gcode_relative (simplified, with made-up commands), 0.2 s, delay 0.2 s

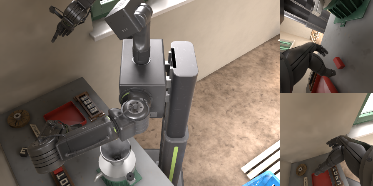R 430 -208 458, 62 23 -75, 3 -96 -26, 81, tips 13 -10 103, 18 89 104, 3 90 105, -11 90 102, -24 88 86. L 347 62 64, 10 -33 -94, 96 28 0, 57, tips 13 -4 105, 20 -74 106, 6 -74 105, -8 -34 56, -18 -33 50. Base. Camera 48 771 1170, 1 -67 -74, -100 -1 0

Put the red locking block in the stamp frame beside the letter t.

T2 G91 G1 X1.1 Y-0.1 Z-12.8 A0.0 B0.0 C0.0 S48.0
T2 M100 (thumb) 0.0 -3.5 0.0
T2 M100 (index) 0.0 3.2 0.0
T2 M100 (middle) 0.0 3.5 0.0
